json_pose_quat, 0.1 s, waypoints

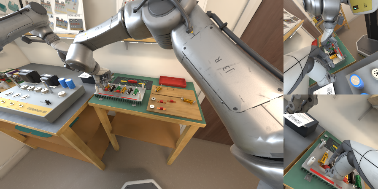R 624 180 85, 0 0 -100, 95 -31 0, 8, tips 16 33 134, 16 68 135, 7 47 80, -11 44 71. L 694 345 169, 0 0 -100, 22 98 0, 20, tips 16 -33 134, 25 -68 135, 7 -68 136, -11 -43 71. Base. Head -5 41. Camera 141 -3 421, 75 -6 -65, -8 -100 0
{"right": {"position": [0.624, 0.180, 0.085], "rotation": [0.001, -0.809, -0.587, 0.003], "gripper": 0.008, "thumb": [0.016, 0.033, 0.134], "index": [0.016, 0.068, 0.135], "middle": [0.007, 0.047, 0.080], "ring": [-0.011, 0.044, 0.071]}, "left": {"position": [0.694, 0.345, 0.169], "rotation": [0.001, -0.112, -0.994, 0.002], "gripper": 0.020, "thumb": [0.016, -0.033, 0.134], "index": [0.025, -0.068, 0.135], "middle": [0.007, -0.068, 0.136], "ring": [-0.011, -0.043, 0.071]}, "base": [0.000, 0.000, 0.000], "head": [-0.082, 0.708]}

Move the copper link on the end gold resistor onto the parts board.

{"right": {"position": [0.626, 0.178, 0.071], "rotation": [0.001, -0.809, -0.587, -0.002], "gripper": 0.004, "thumb": [0.017, 0.036, 0.134], "index": [0.017, 0.063, 0.135]}, "left": {"position": [0.693, 0.344, 0.169], "rotation": [0.002, -0.109, -0.994, 0.002], "gripper": 0.021, "thumb": [0.015, -0.032, 0.134]}, "head": [-0.073, 0.708]}
